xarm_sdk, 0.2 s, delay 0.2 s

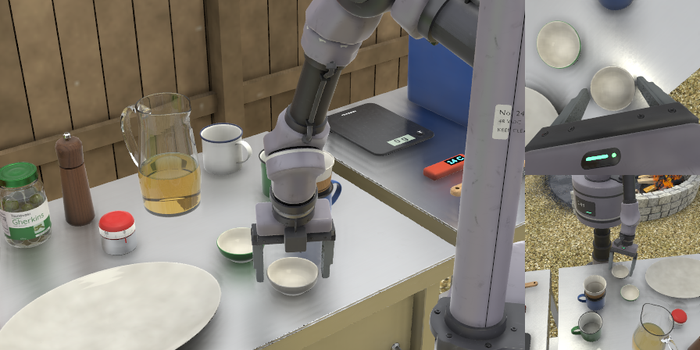R 368 393 935, 29 7 -96, 25 -97 0, 94. Camera -698 208 1708, 86 18 -48, 19 -98 -3
arm.set_servo_cartesian([367.9, 392.9, 935.4, 179.8, -17.1, 14.4])
arm.set_gripper_position(726)

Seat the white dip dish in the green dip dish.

arm.set_servo_cartesian([368.6, 393.1, 930.9, 179.9, -17.2, 14.4])
